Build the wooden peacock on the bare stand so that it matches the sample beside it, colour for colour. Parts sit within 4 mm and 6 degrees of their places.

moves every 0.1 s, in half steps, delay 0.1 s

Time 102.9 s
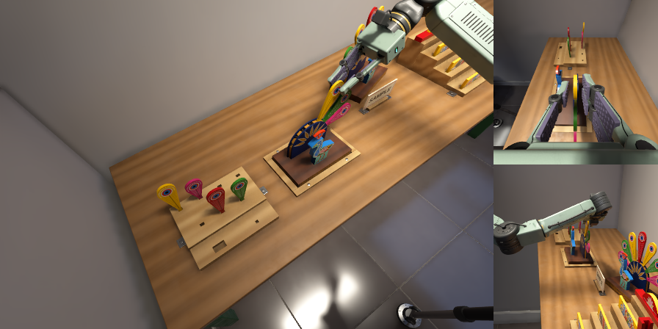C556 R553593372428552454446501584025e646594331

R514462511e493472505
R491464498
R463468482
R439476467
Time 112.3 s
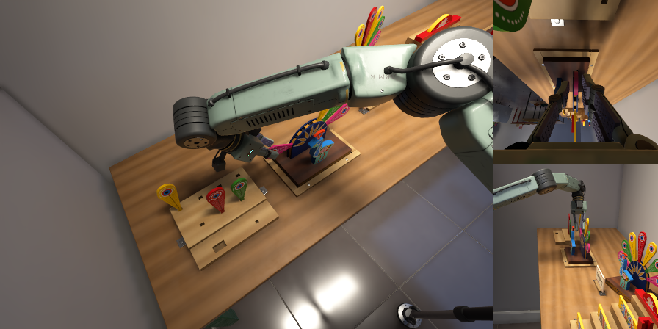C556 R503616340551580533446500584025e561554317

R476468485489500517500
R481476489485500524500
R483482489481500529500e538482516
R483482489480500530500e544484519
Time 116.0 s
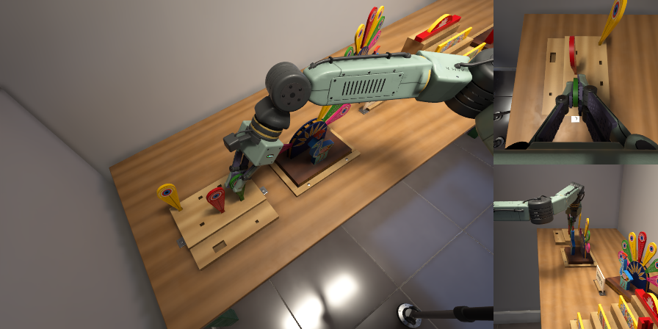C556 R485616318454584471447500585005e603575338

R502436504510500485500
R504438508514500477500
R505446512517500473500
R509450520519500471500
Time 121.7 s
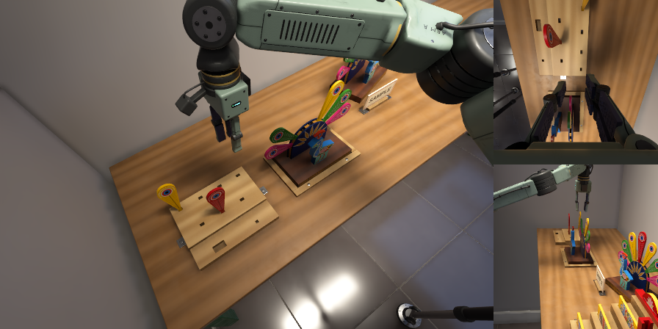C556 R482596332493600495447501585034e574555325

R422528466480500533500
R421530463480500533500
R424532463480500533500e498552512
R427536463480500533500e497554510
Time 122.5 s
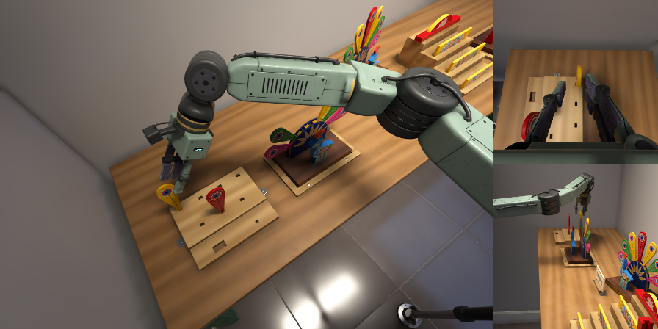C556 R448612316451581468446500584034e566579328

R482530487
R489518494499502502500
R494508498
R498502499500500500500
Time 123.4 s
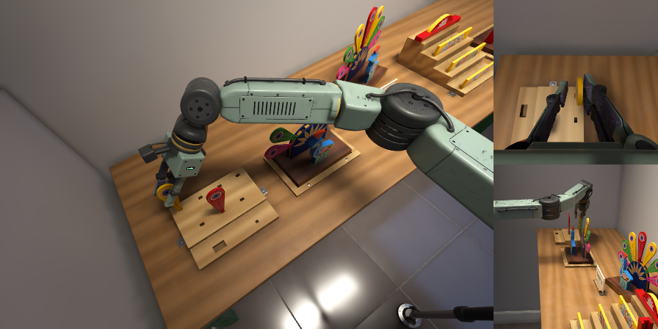C556 R444618313450580468446500584024e564582327

hold
hold
hold
R500490500
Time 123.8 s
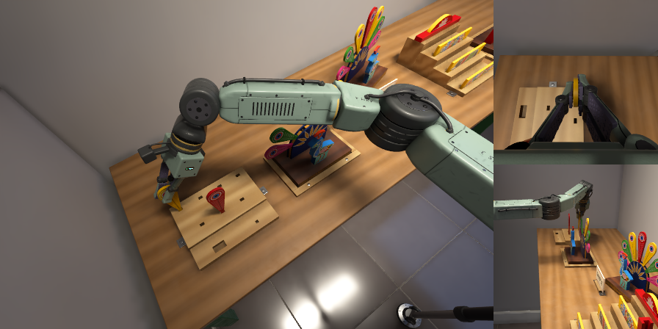C556 R443618313450580468446500584005e564582327

R500478500
R501464498e504476498
R506454502e504468498
R524450512
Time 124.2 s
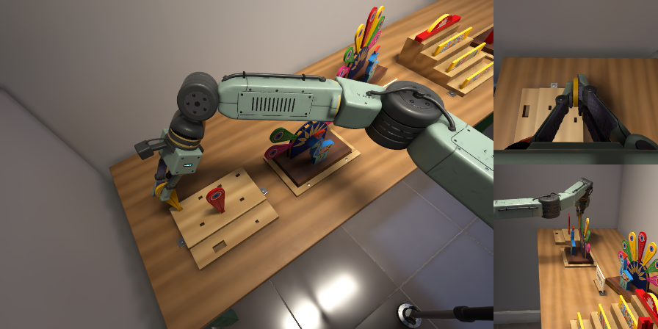C556 R444612313449580468446500584005e564578327

R543452523
R566456536499500502500
R578464547
R586470556e577490530
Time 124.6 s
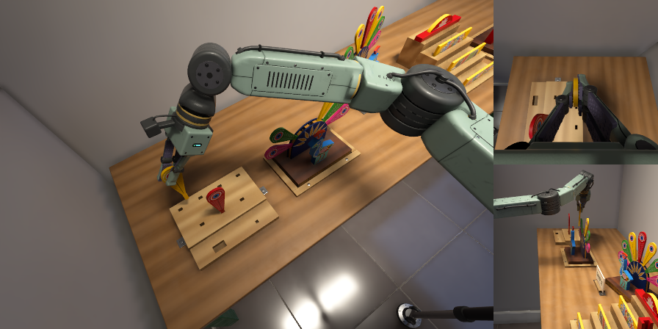C556 R455602319449580468447500585005e576575332

R588478560e578490525
R587480562501498496500
R588484563505498491500
R590486561511500481500
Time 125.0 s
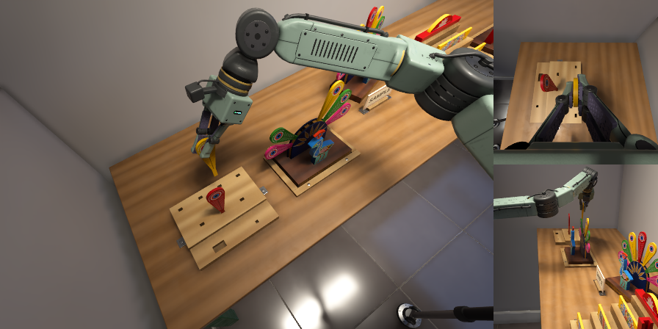C556 R474597332450581469447500585005e592573337

R592486558517500473500e535448495
R597484552520500467500
R599484543520500467500
R597484534519500471500
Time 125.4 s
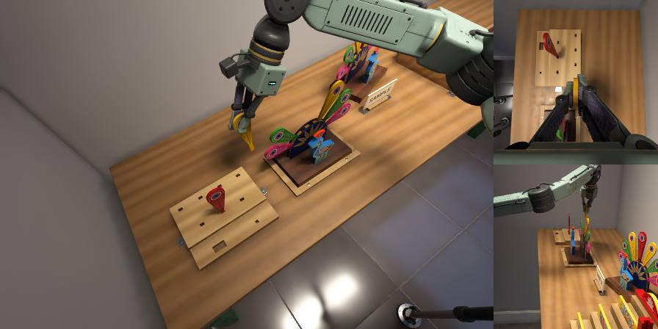C556 R495594344467592480447500585005e600563336

R591486521515500476500e543462492
R575488513508500484500e545474493
R553490505e537488497
R531496500e524496499
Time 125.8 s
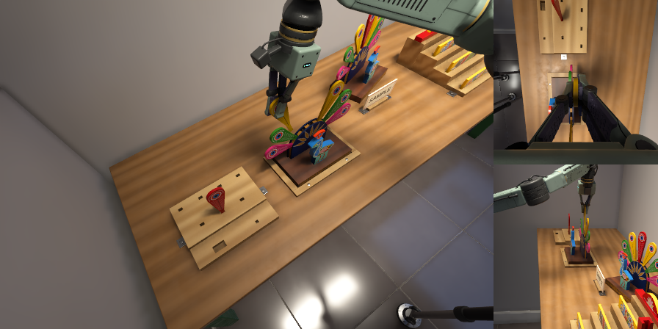C556 R513591349480597488447499585005e610557334

R518498500
hold
R502500501
hold
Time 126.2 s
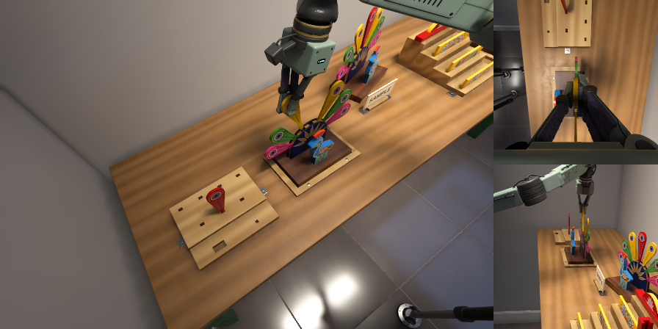C556 R517590348481597488447500585005e612557334

hold
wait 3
R502504501501498498500
R503510503
R505512504
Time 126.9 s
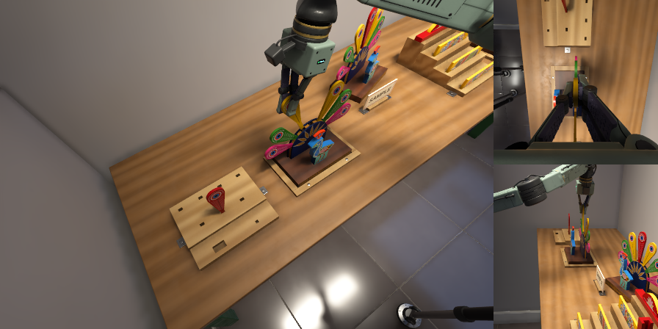C556 R517591349482598488446500584005e612557334

R505512504
R507516504
R507520504
R509522505
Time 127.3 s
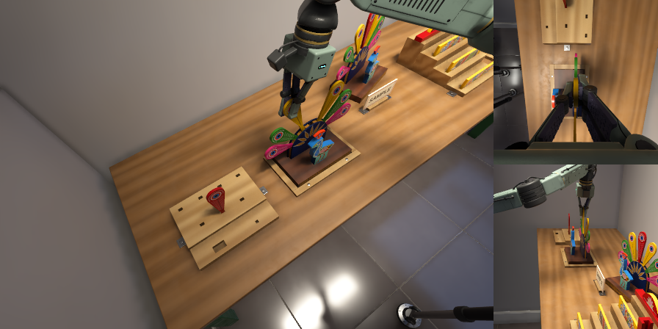C556 R518595350482598488446500584005e614559335

R508520506
R506518505
R506514502
R504508501
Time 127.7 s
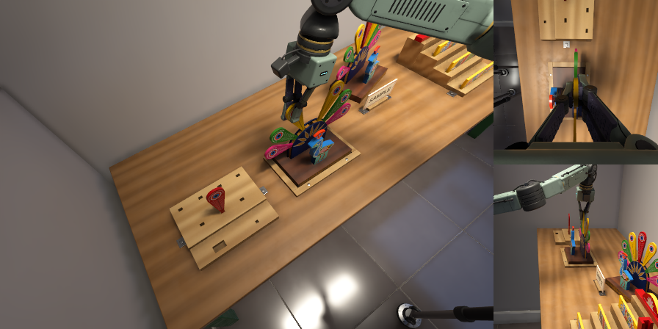C556 R520599351482598488446500584005e616562336

R500502500
hold
hold
R500502500500500500510
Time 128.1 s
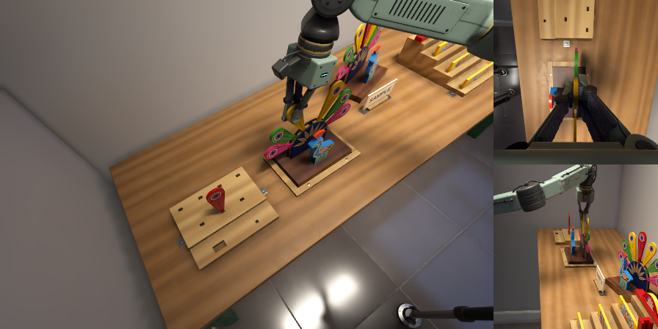C556 R520599351482598488446500584005e616562336

hold
hold
hold
hold
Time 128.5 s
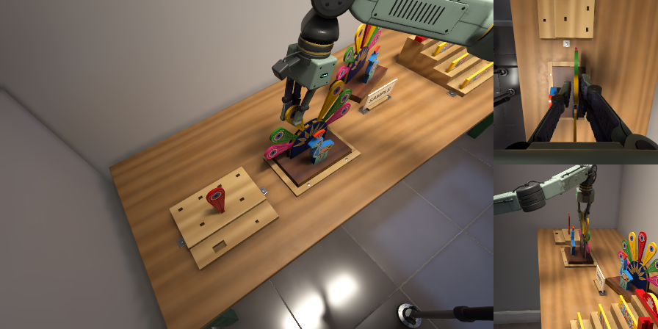C556 R520599351482598488446500584016e616562336

hold
R502496501500500500506
R503488503
R505472504e499482494
R506458505e496474492
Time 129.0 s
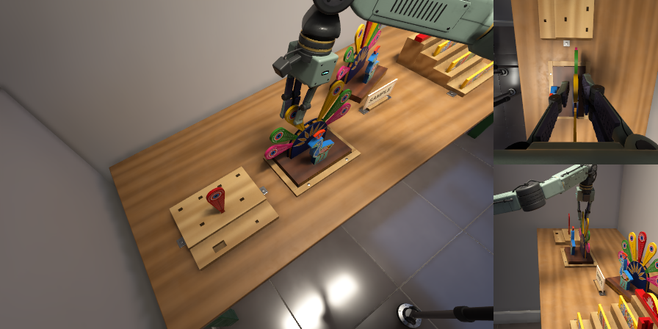C556 R520596351482598488446500584022e616560335

R507452504500500500512e494474492
R503454500
R489460491
R469464477
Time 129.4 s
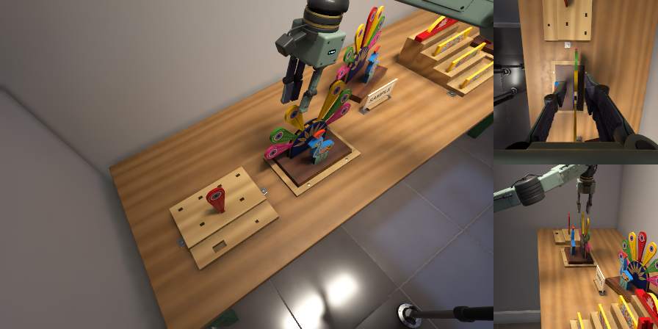C556 R520586351481598488446500584034e614555334

R451476462
R437494448e450486495
R430512440497500503500e453496497
R426528436495500509500e463514503
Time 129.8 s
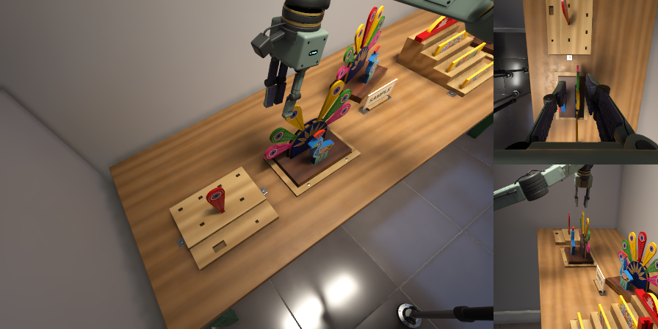C556 R508584340481597488446500584034e604553333

R429540436490500515500e474530510
R433544439488500521500e486544514
R433550439485500524500e490550515
R435552441485500524500
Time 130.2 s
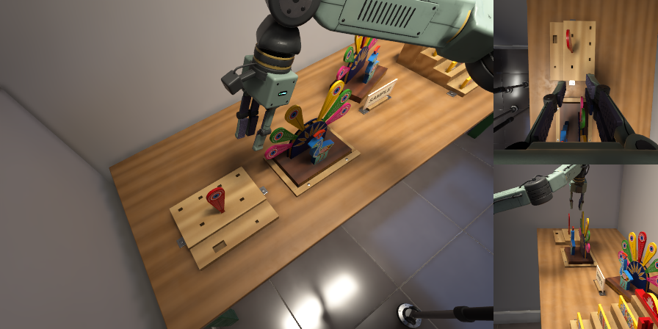C556 R492594326468593480446500584034e599561335

R438556443486502523500
R438560446486502523500
R442560454487500518500
R451558465493500512500e479542503
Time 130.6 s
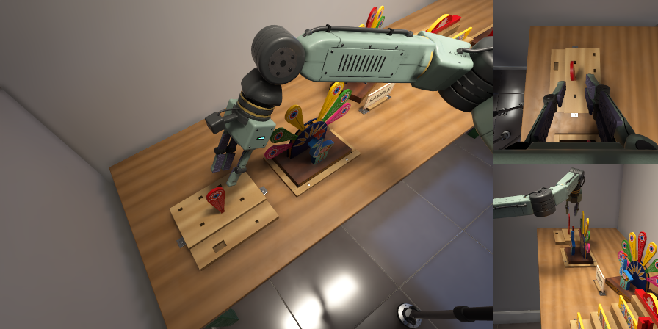C556 R479606315455584471446500584034e595574337

R465552476498500506493e482526500
R479536485e487520500
R488522493499500502500e490512500
R493514496
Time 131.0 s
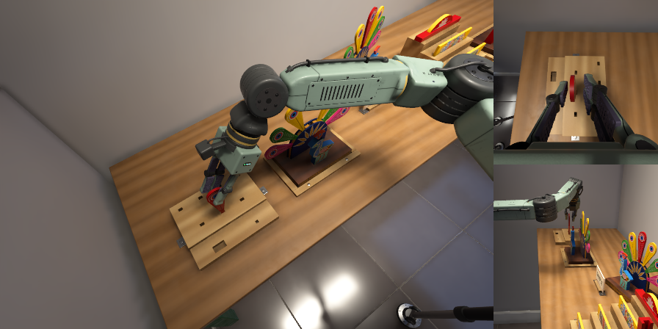C556 R473615311453583470446500584027e591578337

R496508499
hold
R500500500
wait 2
R498500499500500500473
R498502499
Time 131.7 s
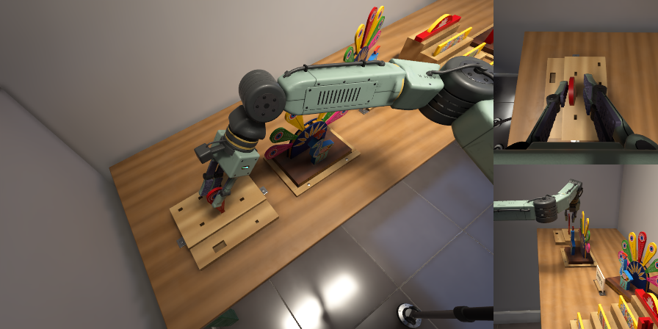C556 R472616311452583470446500584027e590579337

R498502499
hold
hold
hold
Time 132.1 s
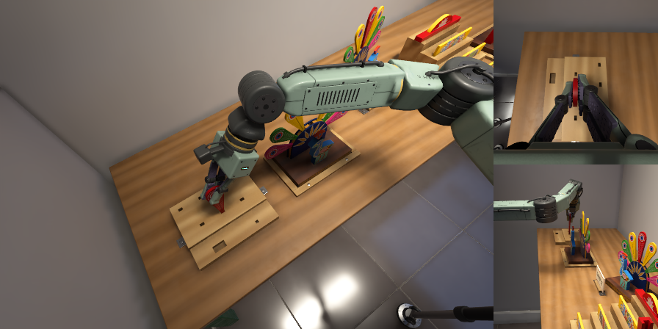C556 R472616310453583470446500584005e590579337

R500490500
R500478500
R502464501
R506450505
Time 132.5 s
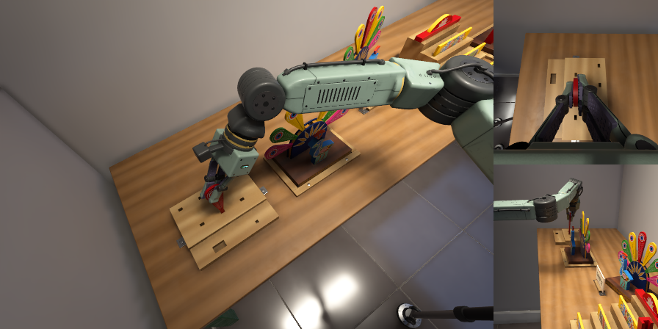C556 R472613310453583470446500584005e590577337

R523444514
R544446526e539474503
R565450538500500500500e560476506
R579452545e573486506
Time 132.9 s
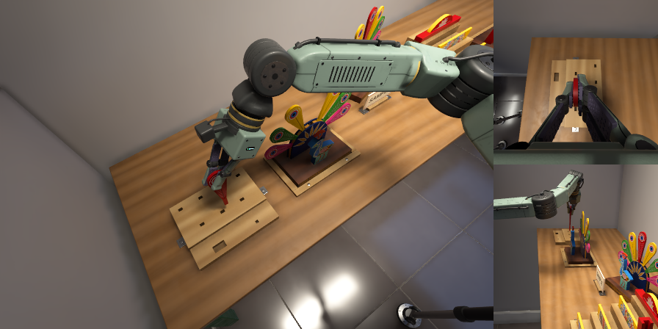C556 R479601314452583470447500585005e598571337

R588458547e577492504
R588466547
R590468548
R592470553
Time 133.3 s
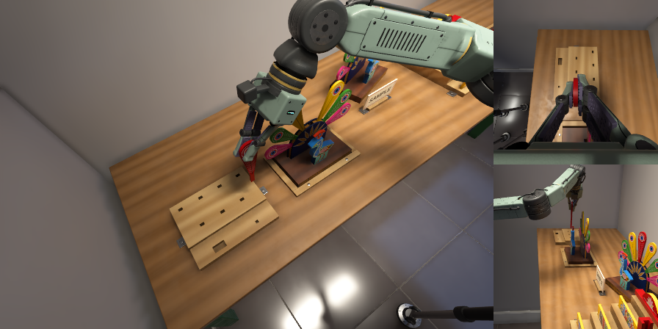C556 R498592325452583470447499585005e615571338

R589472556e566500492
R586474559e563498490
R584476567e556500489
R575482573
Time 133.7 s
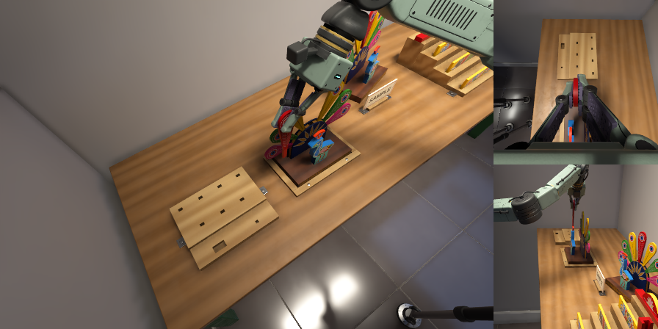C556 R518586338452582470447499585005e629571336

R562488575
R551494573
R532500558
R518502544
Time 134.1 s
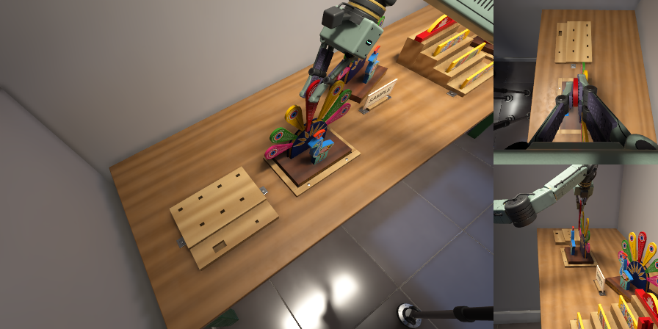C556 R530583352452582470446500584005e633573335

R508502528e498494499
R503502515
hold
hold
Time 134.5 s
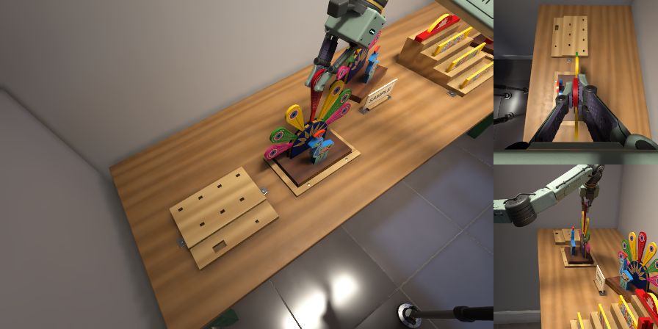C556 R533584359452583470446500584005e632572335

R500500500
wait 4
R502506501
R500512503
R499514502499500502500
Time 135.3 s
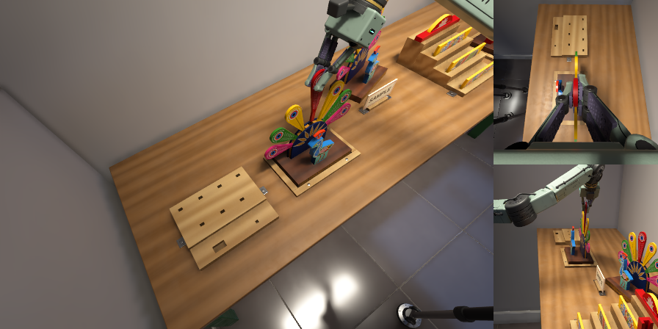C556 R533585359452583470447500585005e632573335

R500514500
R500516500
R500520500
R500524500
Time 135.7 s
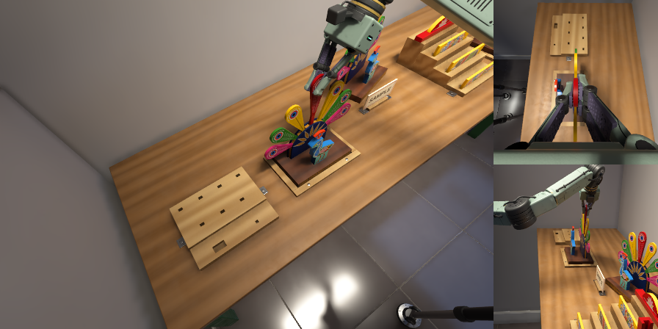C556 R533588359452582470447500585005e633575336

R500524500
R500520500
R500516500
hold
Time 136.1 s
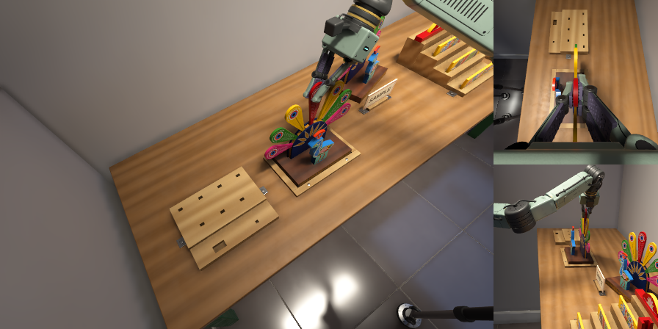C556 R533593359452582470446500584005e634578336

R500502500
hold
hold
R500502500498500499516
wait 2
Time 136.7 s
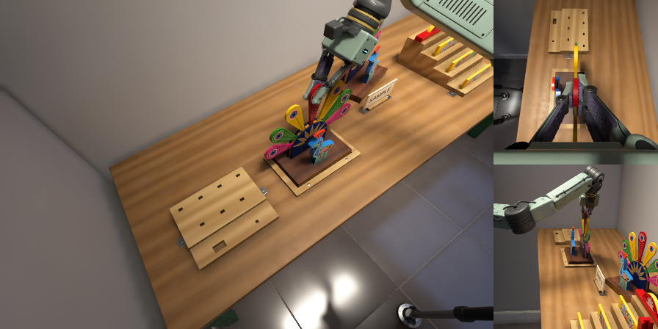C556 R533593359452582469447500584005e634579336

hold
hold
hold
hold
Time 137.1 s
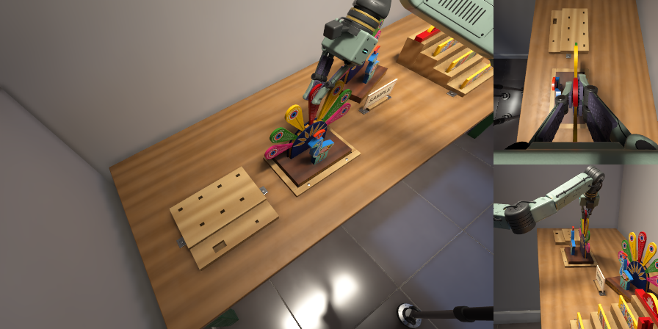C556 R533594359452582469447501584012e634579336

hold
hold
hold
R502496501
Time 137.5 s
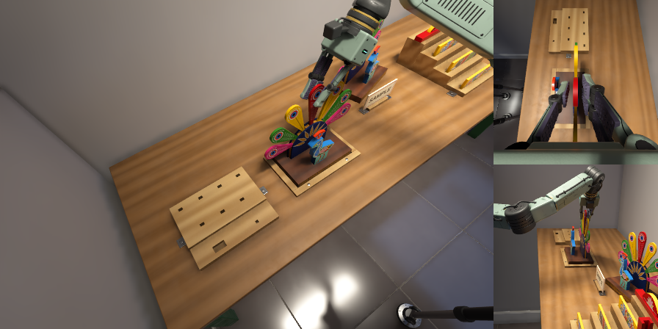C556 R533594359452582469446501584022e634579336

R505490504
R512480507
R519468511
R527454515500500500518e509470492
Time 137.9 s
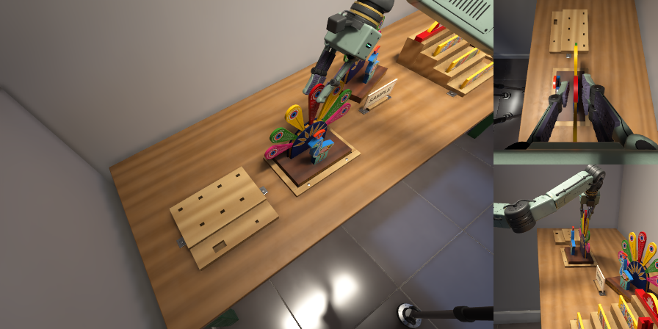C556 R535589361452582469446501584022e634577335

R531444513
R534442500501500498538
R535446480
R533450457
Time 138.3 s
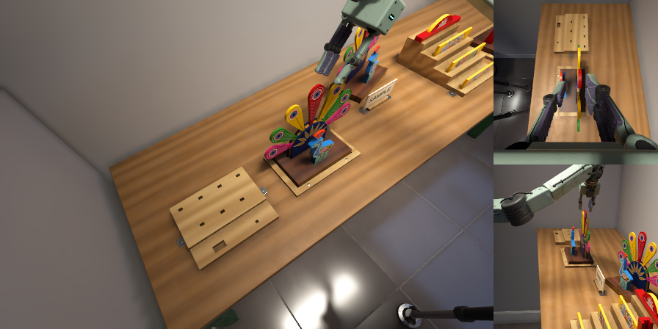C556 R543577360452583470447500585043e637569333

R532456436
R530464429499500502500e546486479
R525476432
R516486446500500500500
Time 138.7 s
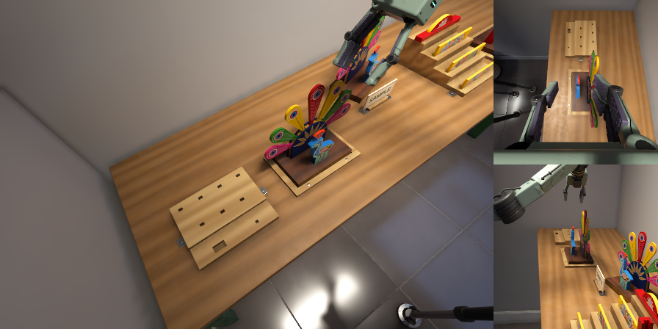C556 R549569346452582470447500585060e647567329

R509492461
R505494475
R503498484
hold
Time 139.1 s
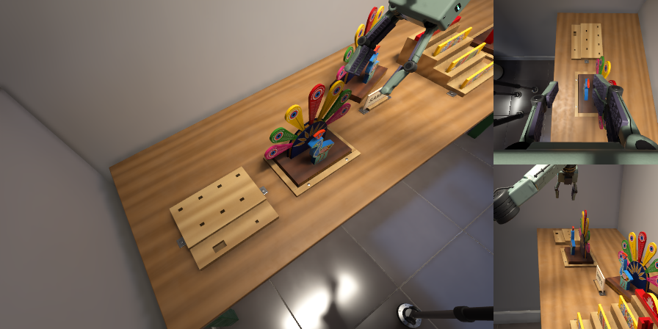C556 R551567340452583470447500585060e649567328

R501500498
hold
hold
hold
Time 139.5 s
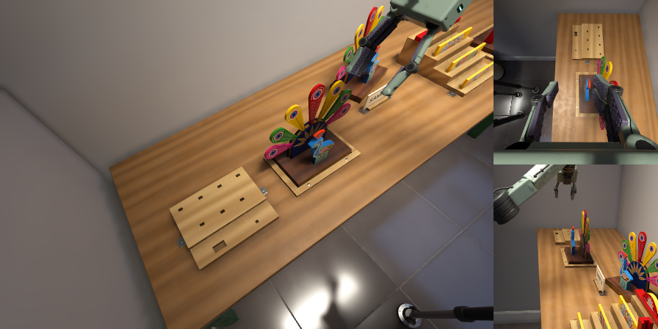C556 R551567339452582470447500585060e650567327

hold
hold
hold
hold
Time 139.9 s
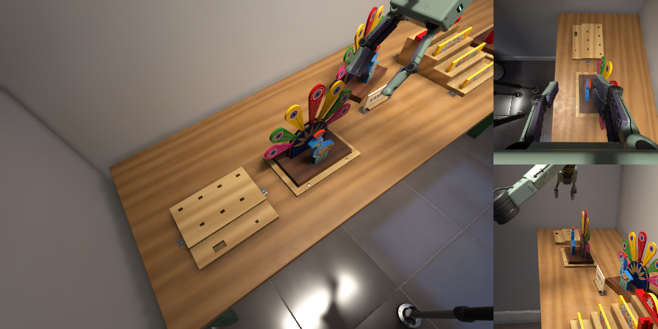C556 R551567339452582470447500585060e650567327

done
